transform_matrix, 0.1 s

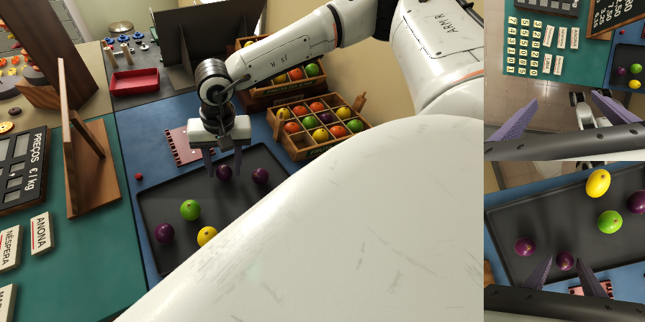R 410 -243 37, 0 0 -100, 60 80 0, 58. L 364 249 280, 0 0 -100, 0 -100 0, 128. Base. Head -42 52. Camera 126 -50 514, 46 -41 -79, -67 -74 0
right matrix: -0.797 0.604 -0.001 0.410 0.604 0.797 0.001 -0.243 0.002 0.001 -1.000 0.037; gripper: 0.058
left matrix: 1.000 0.002 0.000 0.364 0.002 -1.000 -0.001 0.249 0.000 0.001 -1.000 0.280; gripper: 0.128
base: 0.000 0.000 0.000
head: -0.732 0.908

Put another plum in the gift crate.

right matrix: -0.796 0.605 0.000 0.410 0.605 0.796 0.002 -0.243 0.001 0.001 -1.000 0.037; gripper: 0.043
left matrix: 1.000 0.002 0.000 0.364 0.002 -1.000 -0.001 0.249 0.000 0.001 -1.000 0.279
head: -0.730 0.908
